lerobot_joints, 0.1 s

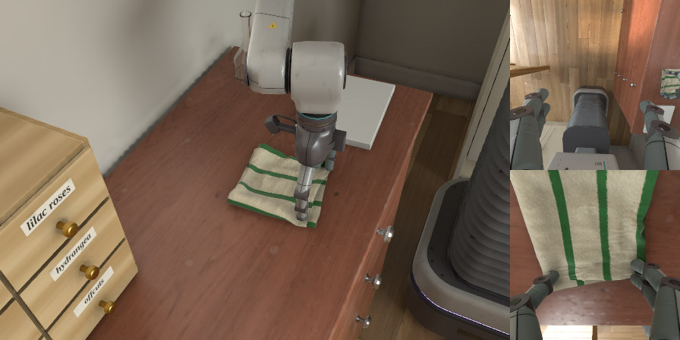R joints -42 104 45 100 -84 77 16, 519 -426 18, -2 0 -100, -100 -8 2, 103, tips 0 -61 145, 12 59 146, -12 60 146. L joints 154 6 -109 77 140 -92 154, 564 -35 358, 0 0 -100, 0 -100 0, 126, tips 0 75 145, 12 -74 147, -12 -74 147. Torso joints 152. Camera 1054 -234 634, -61 -35 -71, -45 89 -4
{"right_j1.pos": -41.9, "right_j2.pos": 103.8, "right_j3.pos": 44.6, "right_j4.pos": 100.3, "right_j5.pos": -84.4, "right_j6.pos": 77.1, "right_j7.pos": 15.6, "right_grip.pos": 82, "right_thumb_x.pos": 0.0, "right_thumb_y.pos": -61.0, "right_thumb_z.pos": 144.5, "right_index_x.pos": 11.5, "right_index_y.pos": 58.6, "right_index_z.pos": 146.1, "right_middle_x.pos": -11.5, "right_middle_y.pos": 59.6, "right_middle_z.pos": 145.8, "left_j1.pos": 154.4, "left_j2.pos": 5.9, "left_j3.pos": -108.5, "left_j4.pos": 77.4, "left_j5.pos": 140.4, "left_j6.pos": -92.2, "left_j7.pos": 154.1, "left_grip.pos": 100, "left_thumb_x.pos": 0.0, "left_thumb_y.pos": 75.1, "left_thumb_z.pos": 145.4, "left_index_x.pos": 11.5, "left_index_y.pos": -74.0, "left_index_z.pos": 146.6, "left_middle_x.pos": -11.5, "left_middle_y.pos": -74.0, "left_middle_z.pos": 146.6, "t1.pos": 151.8}

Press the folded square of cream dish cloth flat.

{"right_j1.pos": -41.7, "right_j2.pos": 103.2, "right_j3.pos": 44.2, "right_j4.pos": 100.8, "right_j5.pos": -84.6, "right_j6.pos": 77.3, "right_j7.pos": 15.6, "right_grip.pos": 89, "right_thumb_x.pos": 0.0, "right_thumb_y.pos": -68.4, "right_thumb_z.pos": 144.1, "right_index_x.pos": 11.5, "right_index_y.pos": 65.3, "right_index_z.pos": 146.1, "right_middle_x.pos": -11.5, "right_middle_y.pos": 59.2, "right_middle_z.pos": 146.9, "left_j1.pos": 154.4, "left_j2.pos": 5.8, "left_j3.pos": -108.5, "left_j4.pos": 77.4, "left_j5.pos": 140.4, "left_j6.pos": -92.2, "left_j7.pos": 154.1, "left_grip.pos": 100, "left_thumb_x.pos": 0.0, "left_thumb_y.pos": 75.1, "left_thumb_z.pos": 145.4, "left_index_x.pos": 11.5, "left_index_y.pos": -74.0, "left_index_z.pos": 146.6, "left_middle_x.pos": -11.5, "left_middle_y.pos": -74.0, "left_middle_z.pos": 146.6, "t1.pos": 151.5}
